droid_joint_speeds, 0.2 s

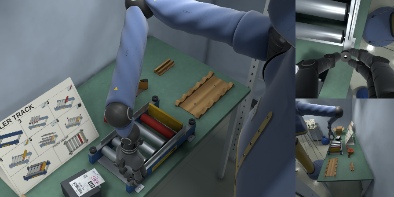R joints 84 30 -116 121 -68 -20 22, 537 -94 93, 1 0 -100, -92 39 -1, 18, tips 0 -21 176, 15 20 177, -15 19 177. Torso joints 880. Base. Camera 296 779 1460, 14 -68 -72, -98 -20 1

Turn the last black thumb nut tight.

[-0.07, 0.04, 0.10, 0.01, -0.09, -0.03, 1.76, 0.97, 0.000, 0.000, 0.000, 0.000, 0.000, 0.000, 0.000, 0.000, 0.000, -0.006, 0.000, 0.000, 0.00]
